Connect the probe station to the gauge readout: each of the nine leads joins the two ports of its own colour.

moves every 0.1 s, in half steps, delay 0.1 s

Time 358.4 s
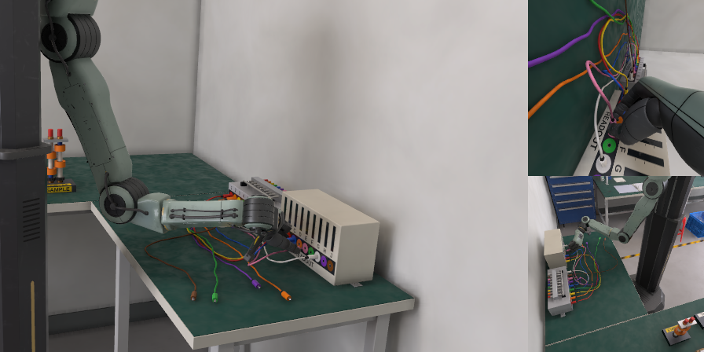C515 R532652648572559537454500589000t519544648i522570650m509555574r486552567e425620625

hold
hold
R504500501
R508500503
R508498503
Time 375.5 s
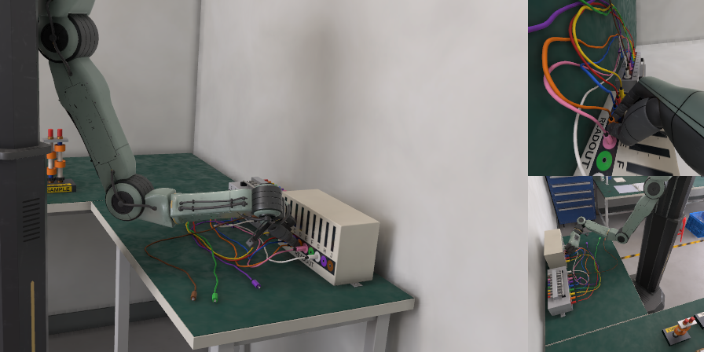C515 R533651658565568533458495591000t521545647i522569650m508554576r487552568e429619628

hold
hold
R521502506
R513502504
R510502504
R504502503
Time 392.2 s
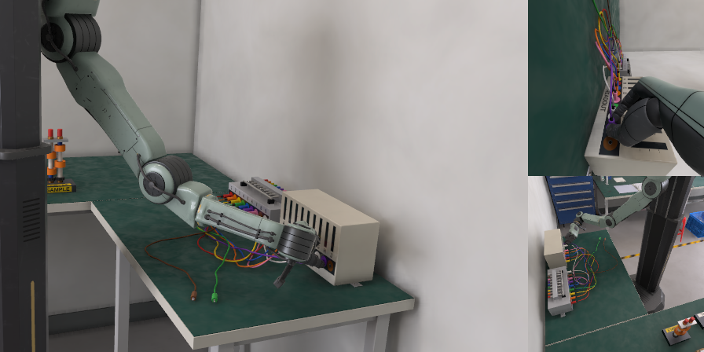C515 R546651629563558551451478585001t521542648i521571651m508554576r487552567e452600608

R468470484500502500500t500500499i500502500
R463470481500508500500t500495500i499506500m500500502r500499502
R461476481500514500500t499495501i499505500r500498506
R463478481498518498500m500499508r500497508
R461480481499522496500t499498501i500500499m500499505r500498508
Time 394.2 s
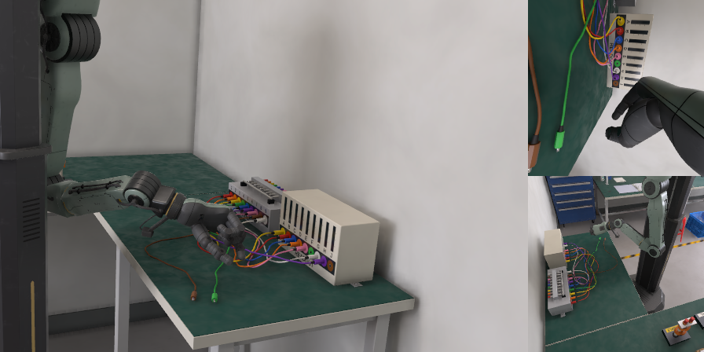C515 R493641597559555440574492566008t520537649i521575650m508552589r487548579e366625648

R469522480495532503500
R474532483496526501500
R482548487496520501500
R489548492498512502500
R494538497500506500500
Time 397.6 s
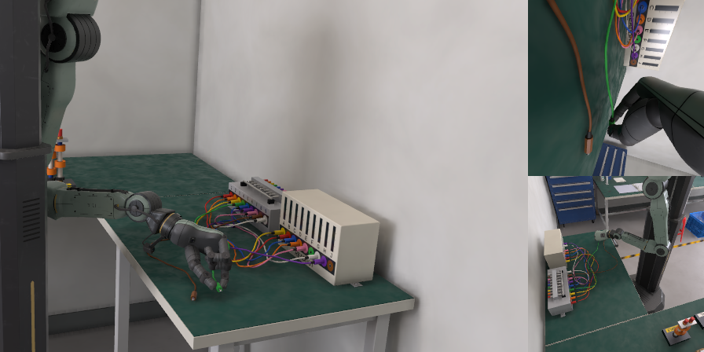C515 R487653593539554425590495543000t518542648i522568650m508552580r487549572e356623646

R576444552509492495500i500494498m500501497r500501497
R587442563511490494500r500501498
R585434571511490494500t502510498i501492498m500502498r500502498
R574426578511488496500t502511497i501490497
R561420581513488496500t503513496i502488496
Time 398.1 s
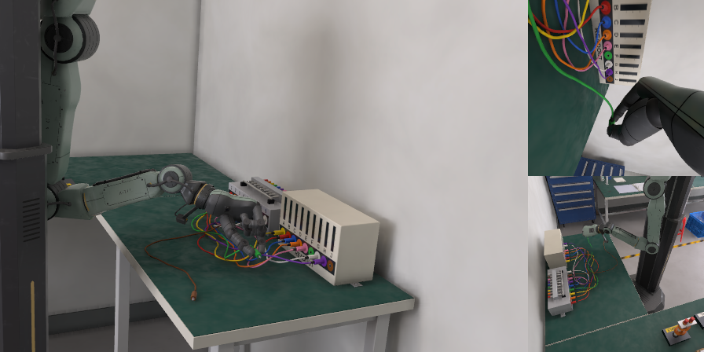C515 R509636610547558433586487549000t519542648i522569650m508554576r487551568e372627637

R555418584513488494500t503515495i502487495
R554420586513488494500t503516495i503485495
R561438585511488496500
R569460585511490496500
R568480575509492497500
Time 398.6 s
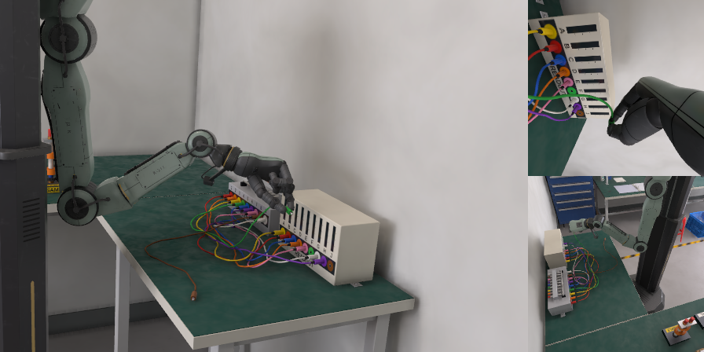C515 R526617634556562445580478555000t519543648i523568650m508554576r487552567e395628637

R562492563507492497500
R551500547507494497500
R539506535506494499500
R527512523
R514520513t504516495i501487495
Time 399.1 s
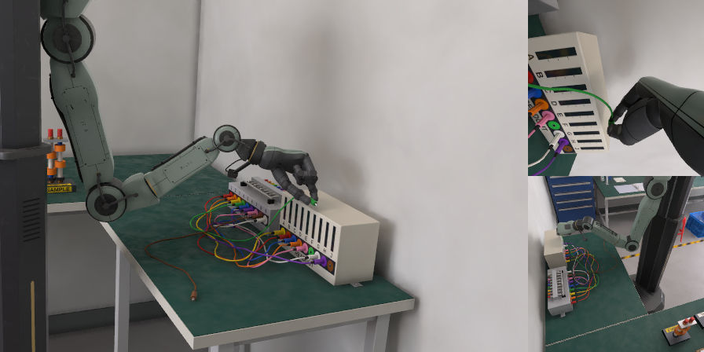C515 R541616649559565452577473558000t519543648i523568650m508554576r487552567e410625640

R505516505t503511497i500492497
Rt503507498i500495498
R500500500500500498500
hold
hold
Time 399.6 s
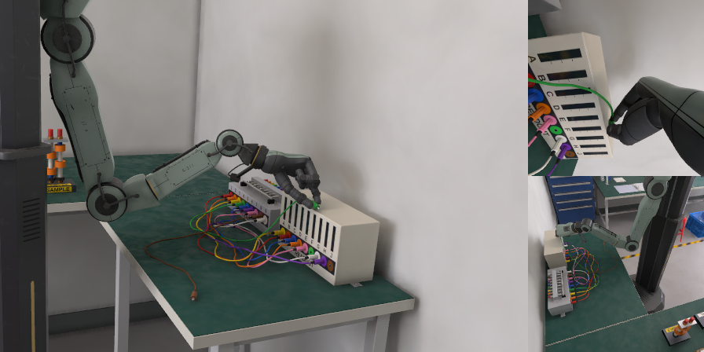C515 R542619650560564452577473558000t520542648i522569650m508554576r487552567e411625641

R500506500
R502512500t501505499i500496499m500499501r500500501
R504514503t501504499i500497499m500499503r500499502
R504514503t501503499m500499504r500499503
R504514503m500499504r500499503
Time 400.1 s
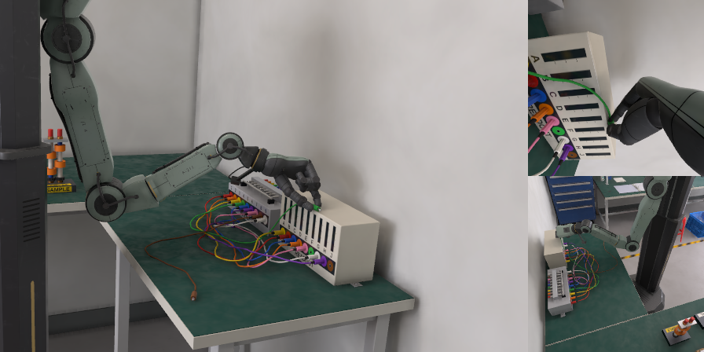C515 R542621650560564452576472558000t519543648i521570650m508553578r487551569e410625641

R502516500t502503499r500499503
R502512500m500500502
hold
hold
R498502498t503510497i502489497m500500501r500500501
R496494497t504521493i504478492
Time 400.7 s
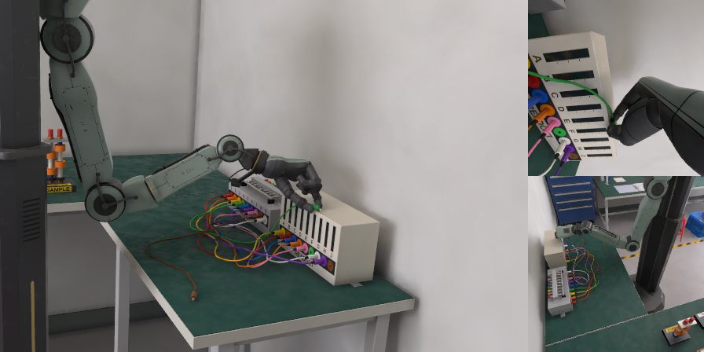C515 R543622651560564452576472558000t519542648i521571650m509553581r487550572e410625641

R493486495t505531487i506468486m500500498r500501498
R486482489500498500500t503525491i504476490m500500496r500501497
R474484483500490502500t502517494i502484494r500501497
R465488478497480504500t502514495i502487495m500500497r500501497
R464494474497472504500t503516495i503485495m500501497r500501497
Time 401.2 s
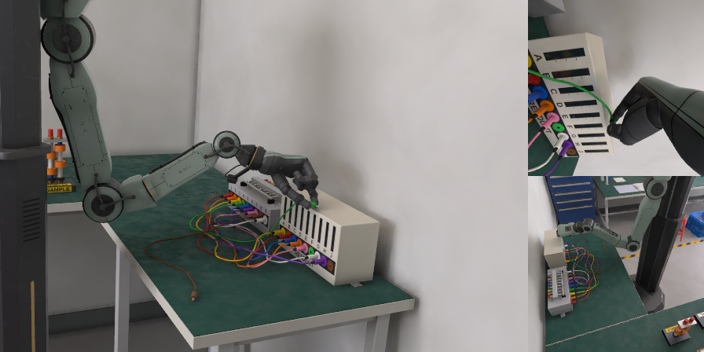C515 R539619648561565454575473561000t519543648i522569650m509553579r487551570e408626640

R464500474495466503500t503519493i503481493
R468506476495464505500t503523491i504477490
R473512479495462505500t504526489i505473488
R477516480495458505500t504530487i506470486
R485530481493454505500t505531487
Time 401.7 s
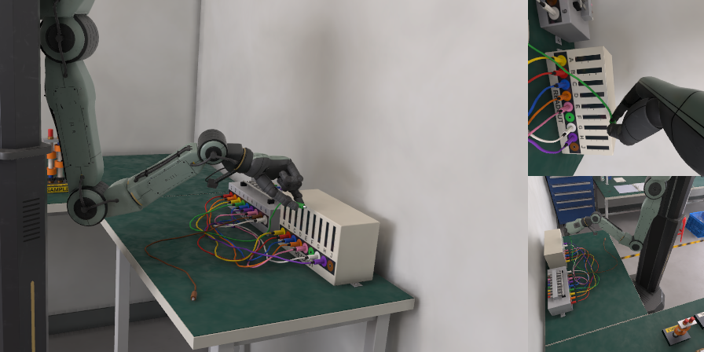C515 R530619643571565472552479583000t519544648i522569650m509554576r487552567e402627635

R496544485491448505500i506470486
R504554489491444505500
R508556489491444503500
R508556491491446503500
R506554491489446502500
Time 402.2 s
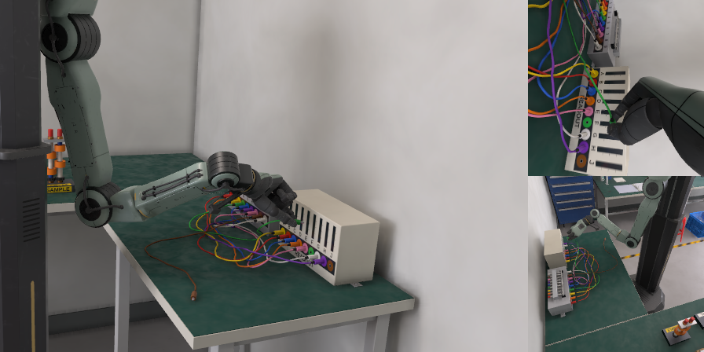C515 R529631640575566503507487599000t519544648i522569650m509554576r487552567e410625629

R508550491490450500500
R509548493492456499500
R514548498494464501500
R523546506496472501500
R523538508496480499500
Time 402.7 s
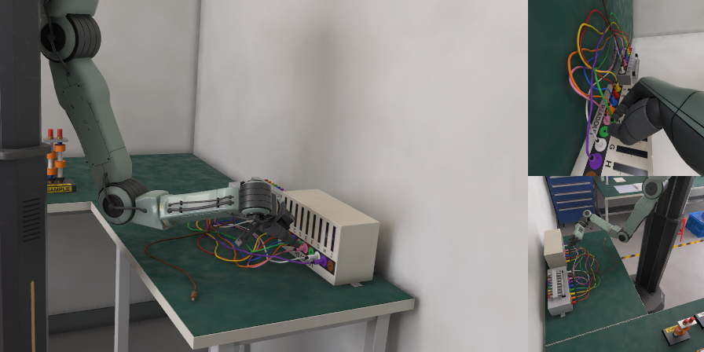C515 R531645640568566531463495593000t519544648i522569650m509554576r487552567e427619622

R517528507496490499500
R510516504498496502500t505530487
Rt503523491i504477491
Rt503516495i503485495m500501499r500501499
Rt502513495i502487495
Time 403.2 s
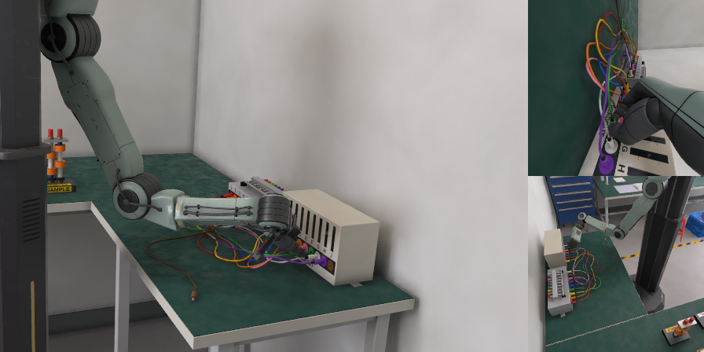C515 R535652641565567536454496589000t519544648i522569650m509554576r487552567e434616621

Ri502486495
Rr500499501
R504500501500498500500
R508498501500494502500
R508498503500494502500
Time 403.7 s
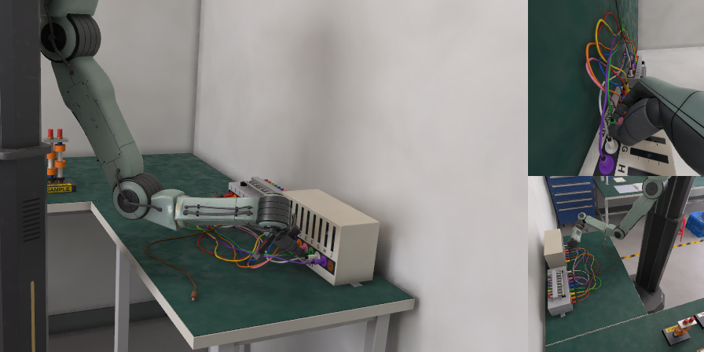C515 R536652642564567537453496588000t519543648i522569650m509555575r487552567e434615621

R506500503
R506500503
R506498503
R508498503
R510500504t502515496i502485495m500499501
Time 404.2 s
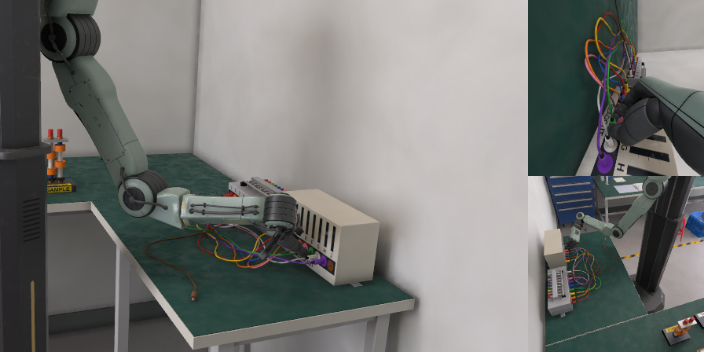C515 R537652642563568538451496587000t519543648i521569650m509555575r487552567e437614620

Rt502519494i503482493
Rt502522492i504478491
Rt503525490i505475489
Rt503528488i505472487
R506500503t504532486i506469485
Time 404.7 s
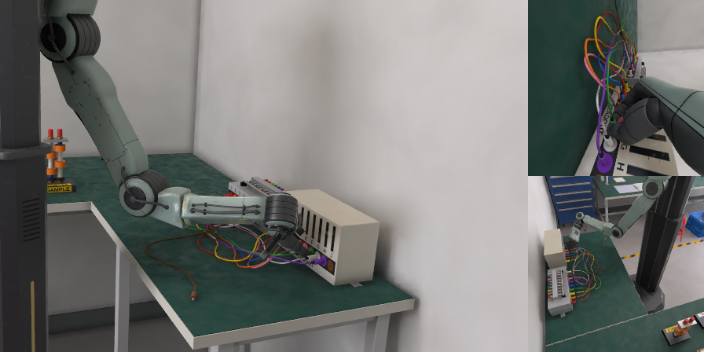C515 R537652642563568538451496587000t520544648i522569650m509554576r487552567e438613620

R510500504500500500500
R513502504
R515500505
R517500505
R521500506
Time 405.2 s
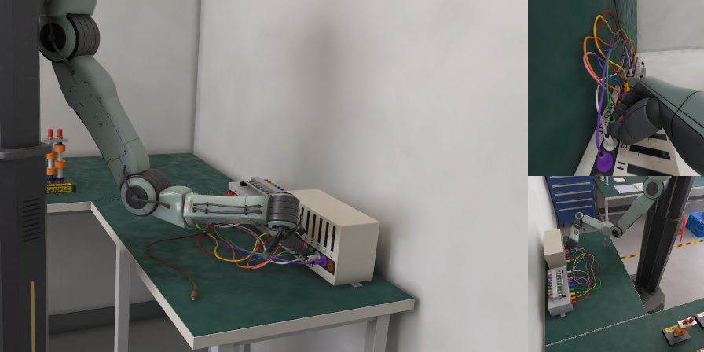C515 R538652643562568538451496587000t520544648i522569650m509554576r487552567e439613620

R523500506t503530487i505467485
R525500506
R529500507
R527500507
R529500507
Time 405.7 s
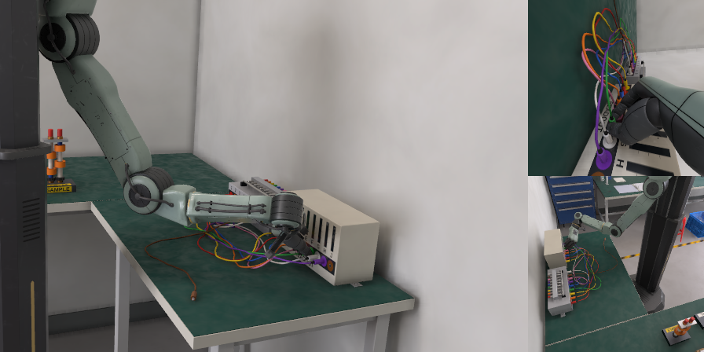C515 R540651643561569539451495587000t521546647i523570651m509554576r487552567e441612620

R529500507
hold
R521502506
R515502505
R510504504
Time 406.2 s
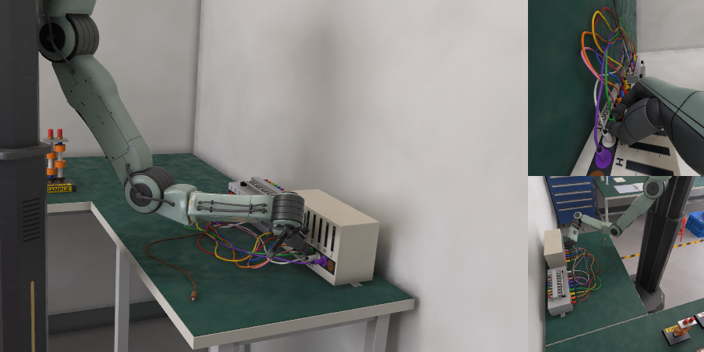C515 R540651643562569539451495587000t523547647i523571651m509554576r487552567e442611620

R504504503
R498504502
R494504501
R492504501
hold
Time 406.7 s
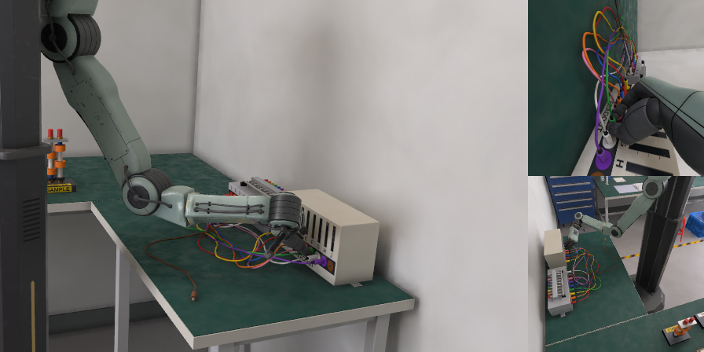C515 R540651643563568538451496587000t521546647i522571651m509554576r487552567e440612620

hold
R494500501t502520493i503477491
R494498501t501505499i501494499
R490494498t500500499i500501500
R485486495t500500499
R474474487t500500499i500501499
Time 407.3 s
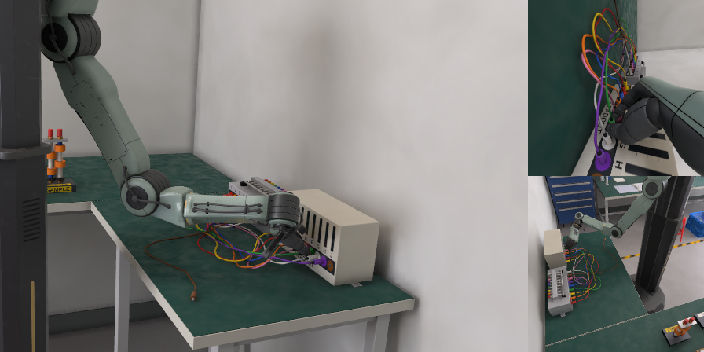C515 R538651643563568538451496587000t520543648i522572651m509554576r487552567e439613621

R463464479500504500500
R454466474500518500500t500495501i500504500m500500502r500498504
R450472471502532498500t500494501i499504500m499499509r500497507
R448480471503542496500m499499506r500497508
R448486471501552496500t499497501m500497506r500499507
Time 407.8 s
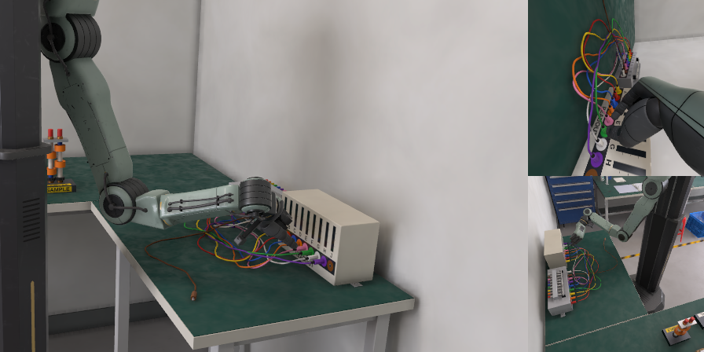C515 R527642636569567527467496594005t520539648i522575651m508553581r487549573e426620622

R450488469501556494500m500498505r500500505
R451488467501558494500
R451490467501560494500r500500502
R452490470499560494500m500501502
R453490468497560495500
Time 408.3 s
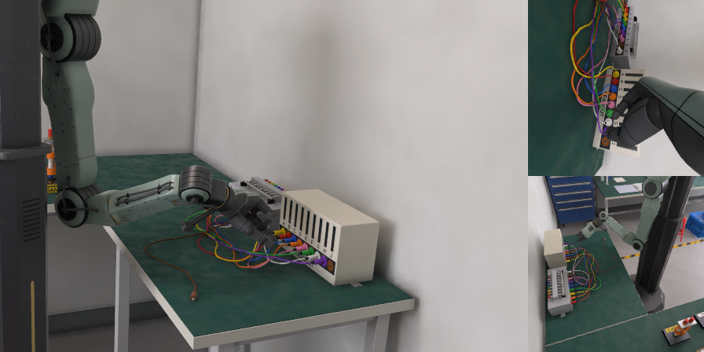C515 R514639626576564487520495598007t519537649i521576651m508551587r487548579e396628632

R455490466497560495500m500501502
R459494467497556495500m500501501
R465498468497550495500m500501501
R469500468497546495500
R473504469497544495500
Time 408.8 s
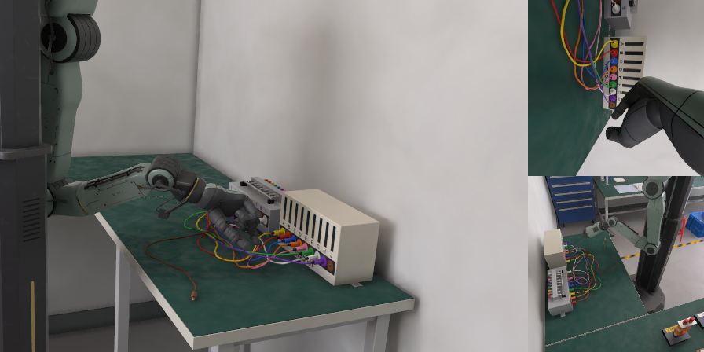C515 R502637615561561450566496575008t519537649i521576651m508552589r487548580e372627641

R477506470496542497500
R479506470496540497500
R479508468496540499500
R479510466494540499500
R480510464494540499500
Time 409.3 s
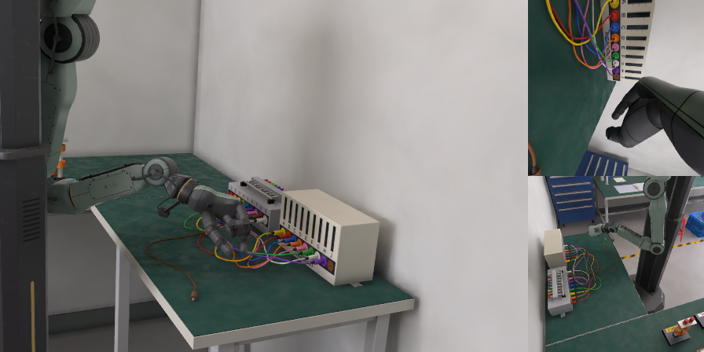C515 R494638605538559429590495544008t519537649i521576651m508552590r487548580e364625639

R476512461496544499500
R475512455496550499500
R474512451494554499500
R472514449494558501500
R471520455493556503500
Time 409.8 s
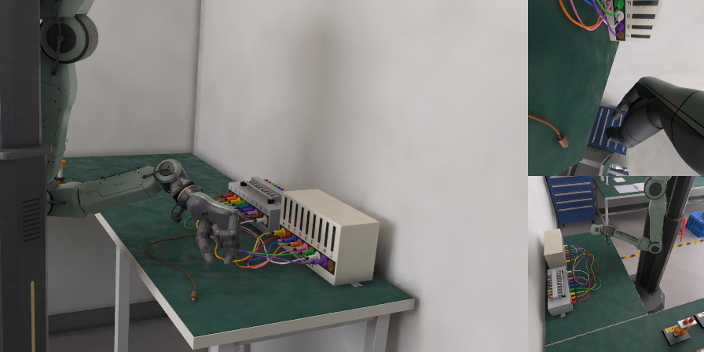C515 R485641592503556417600495500008t519537649i521576651m508552590r487548580e368626636

R469528466495552503500
R469538491496538501500
R471546515498522502500
R478542525500510502500
R484530522500504502500
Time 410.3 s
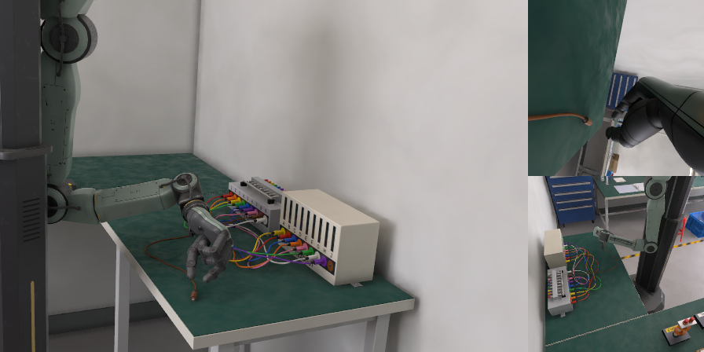C515 R476650589474553419594495466008t519537649i521576651m508552590r487548580e376627635

R491518515
hold
hold
hold
R502514500500504500500t500499500
R502530500500506500500
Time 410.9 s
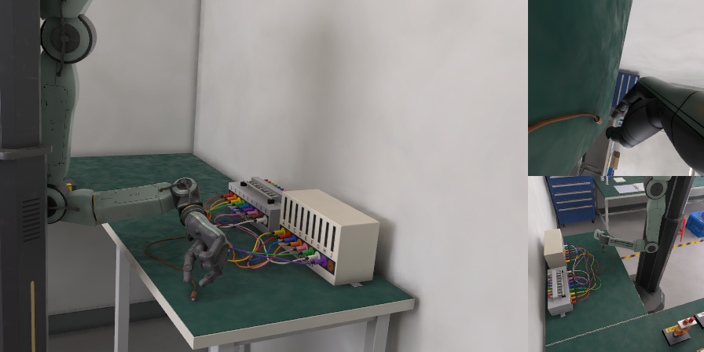C515 R474653592473553420594495465008t519537649i521576651m508552590r487548580e375627634

R502532500500504500500
R500528500
R500520500
R500514500
R500508500
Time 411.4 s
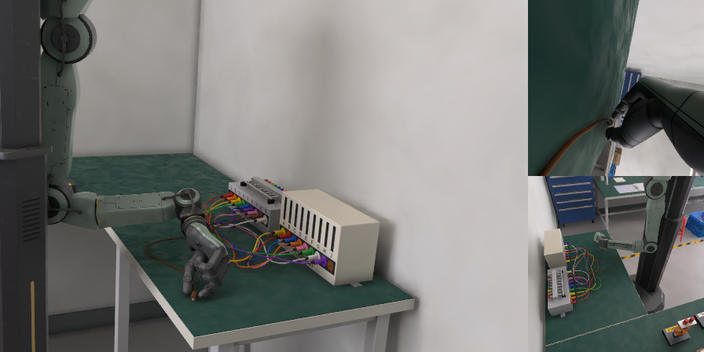C515 R474661592470553420593495462009t519536649i521576651m508552590r487548580e377628634

hold
hold
Rt501504500i500495500
Rt502506500i501494500
Ri501493500
Rt501506500
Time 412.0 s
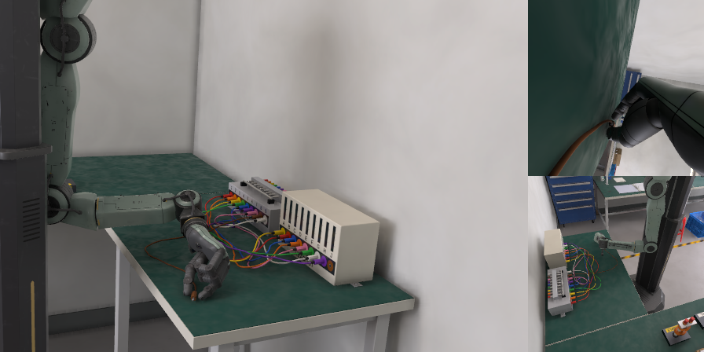C515 R475661592471553420593495463006t518539649i521574651m508552590r487548580e377627634

Rt502506498i502490497m500500499r500500499
Rt502512496i503485495m500500496r500500496
R498492500t502513495i503483494
R500474502t502513496i503483494m500500496r500500496
R511456508500496500500t501511497i502485495m500500496r500500497
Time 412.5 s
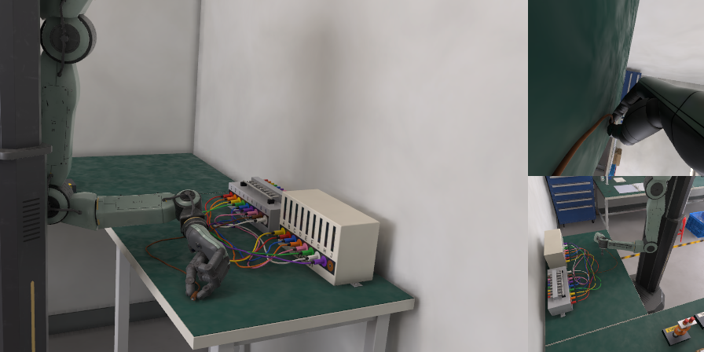C515 R474661592471553420593495463000t519544648i522570651m508553586r487548576e377628634

R525446519500490498500t500506498i501490497m500500496r500500497
R545446534501480496500t500505499i501493498m500500496r500501497
R567452550499470494500m500500496r500501497
R579452562499464492500t501507498i502492497m500500496r500501497
R582448569502462490500t501509497i502490497m500500497r500501497
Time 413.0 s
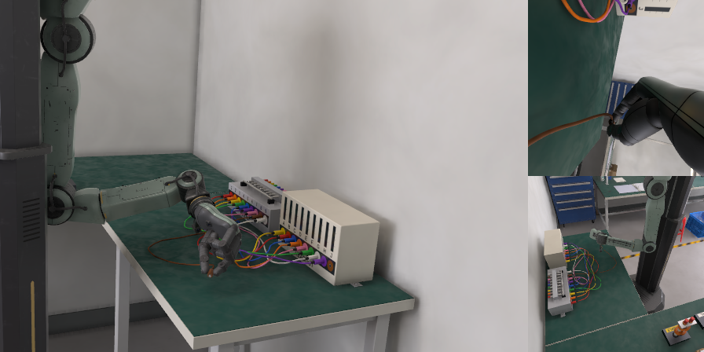C515 R485647599484553417597492477000t519542648i521570650m508553580r487549572e380628634

R577442570504460490500t501511496i501489496m500501497
R570434575504458490500t501512496i501487495r500501498
R562428577504458490500t501513496i502485495r500502499
R551424580506458491500t502514495i503484494
R551426584506460491500
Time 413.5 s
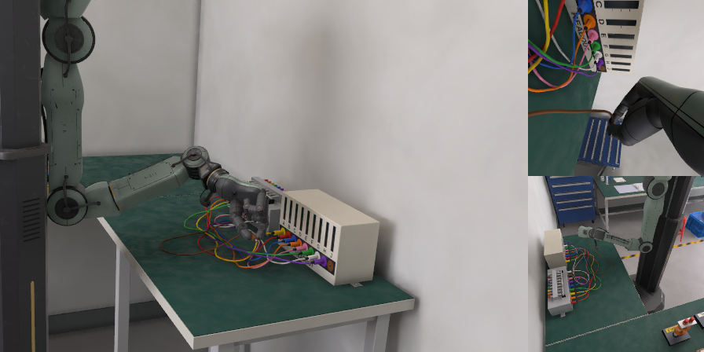C515 R507631619520555419598484514000t519543648i521569650m508554576r487551568e387628636

R556436587506460491500t501514495
R565454582505462493500
R572474577505466493500
R572490567505472495500
R563496557505476497500
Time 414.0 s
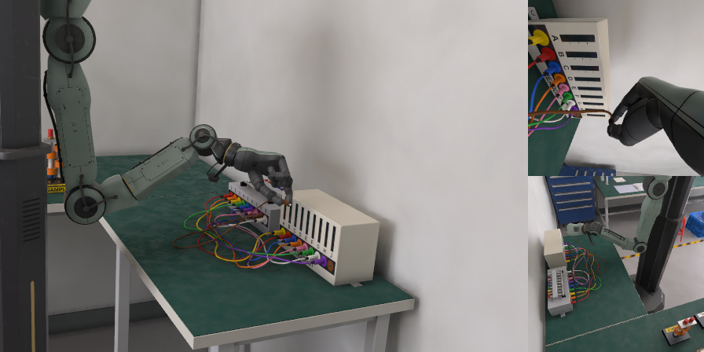C515 R525616642550556434586476546000t519543648i522569650m508554576r487552568e398627639

R551502545505480497500
R539506533505484497500
R527512523504490499500
R514520513
R507518505t501512497i502486496r500500499
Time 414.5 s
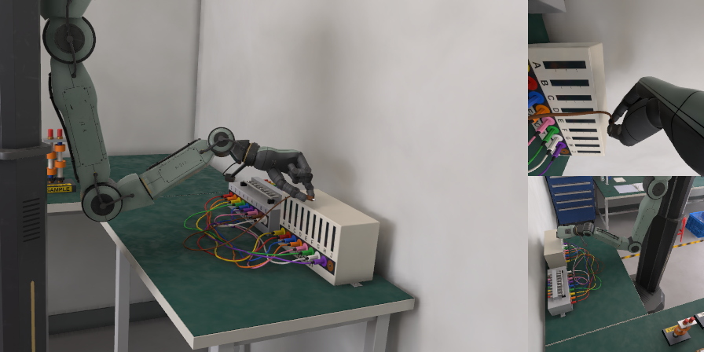C515 R538617654561556445577473558000t519543648i522569650m508554576r487552568e407626642

R502510502500498500500t501507498i501491497m500500499
R500502500t501505499i501493498
hold
hold
Rm500500501
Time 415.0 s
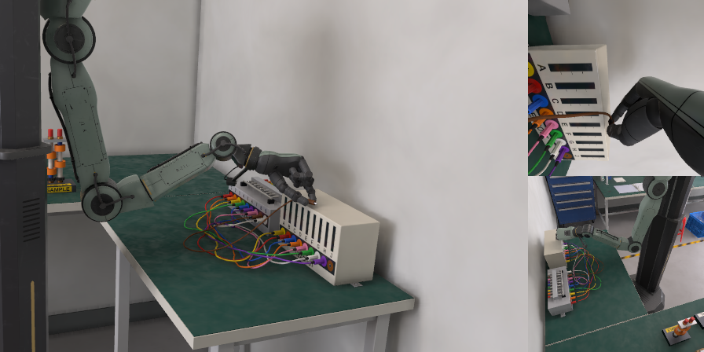C515 R539619655562557446576473559000t519542648i522569650m508554575r487552567e407626642

hold
R500502500t500504499i500495498r500499501
R502508502t500503499i500496499m500500502r500499502
R504514503i500497499m500499503r500499504
R504516503t500503499m500499504r500499504
R502514502m500499503
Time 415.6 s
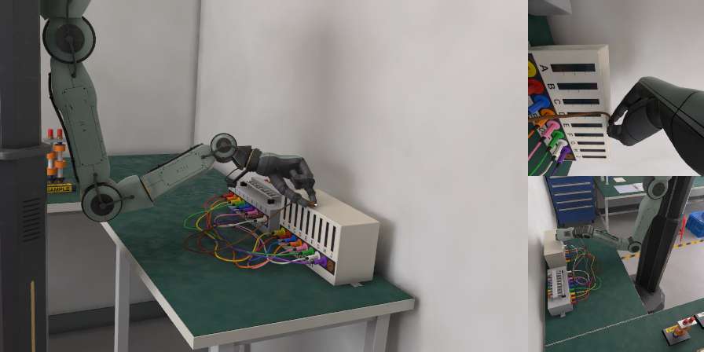C515 R539621655562557446576473559001t519542648i521570650m508553578r487551569e406626642

R502512502m500500503r500499502
R502512500500500500500
hold
hold
hold
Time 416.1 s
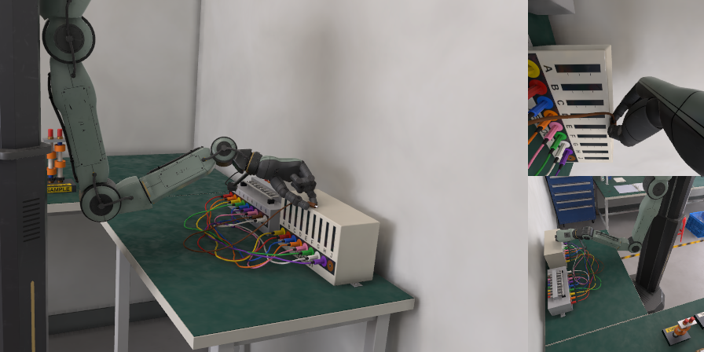C515 R540622656563556446576472559001t517542648i521571650m508553582r487550573e406626642

Rt503502500
R500504500t504510498i502489497m500500501r500500501
R498496498t505521493i504478492m499500500r499500500
R495490495t505531487i506468485m500500498r500501498
R489482494t504528488i505472487m500500496r500501497
R482482485500496500500t503520493i503479492r500501497
R474486471500486502500t503512496i502486495m500500497r500501497
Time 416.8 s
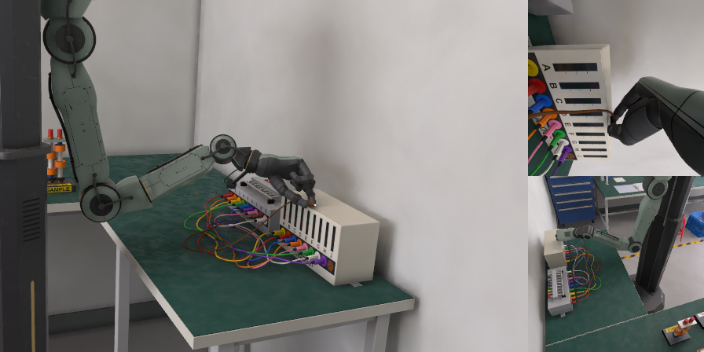C515 R539620655562556446576473559000t519544648i522569650m508553580r486550571e406626642

R473492465500478502500m500501497r500501497
R478496462500476500500t503516494i503482493
R482500462500474500500t503520493i503479492
R484504465500474502500t503525490i504475489
R487506467498474502500t504528489i505472488
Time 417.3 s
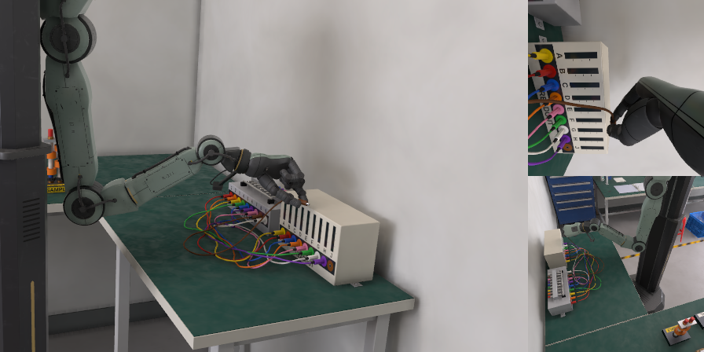C515 R533618646571557458564473572000t520543648i522569650m508554576r486552567e397628637

R491510468498472502500t504530487i505470485
R494512466500472500500i504469485
R496512467500472500500
R503522468498468502500
R512532466498462502500
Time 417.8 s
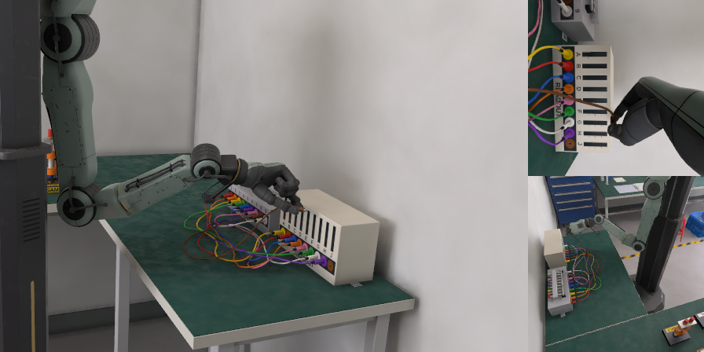C515 R530621638579557478542475587000t519544648i522569650m508554576r486552567e397628634

R517538462500460502500
R519544461498458502500
R521546461498454502500
R521542461498456502500
R521538463498460502500
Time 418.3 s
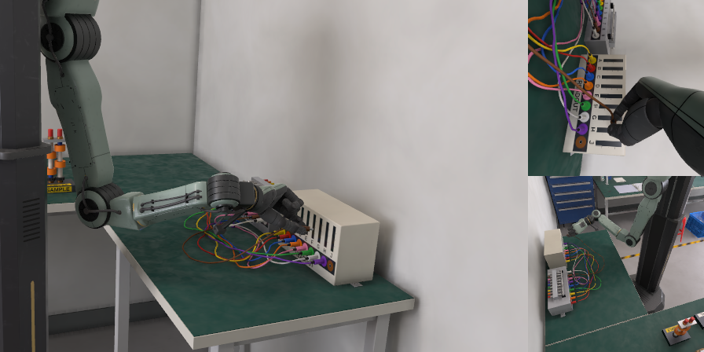C515 R535632629582557509505477597000t519544648i522569650m508554576r486552567e413624625

R520538467498464502500
R519534471498466502500
R518532477498470502500
R518532479498474502500
R518532487498478502500
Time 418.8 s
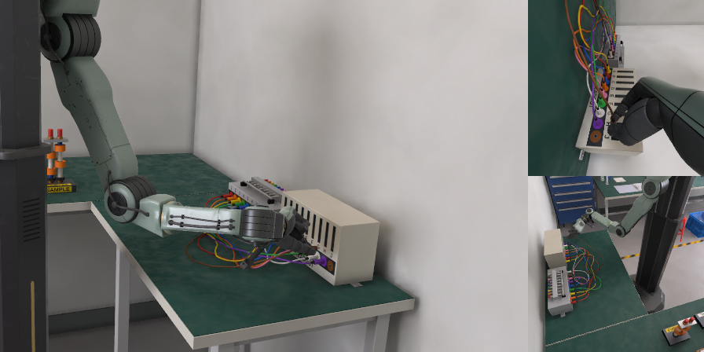C515 R540642621575556536472478593000t519544648i522569650m508554576r486552567e433614612

R521532494498482502500
R522534500498484502500
R520530503498488502500
R515522505498492502500
R508510503
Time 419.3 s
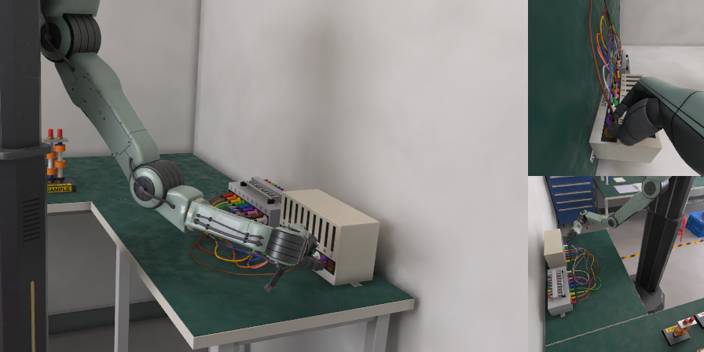C515 R545650620567557548456479587000t519544648i522569650m508554576r486552567e449602605

hold
Rt505523491i504477490m500500499
Rt505515495i503484494m500501498r500501499
Rt504513496i502486495m500501499
R504502503501504496500
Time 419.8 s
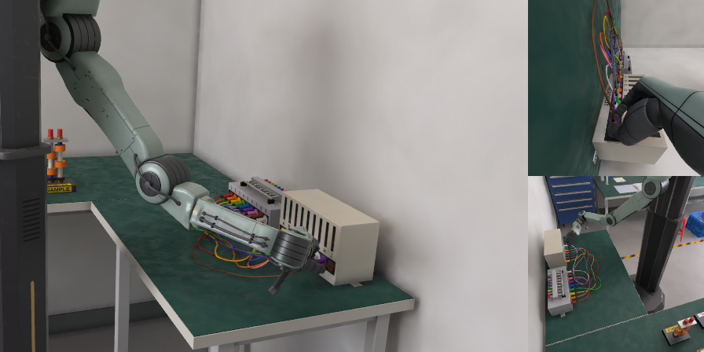C515 R546652621566557548455479587000t520544648i521569650m508554575r486552567e451600604

R505504505503506494500t501514496
R503504505
R504500503
R506498503
R507500505
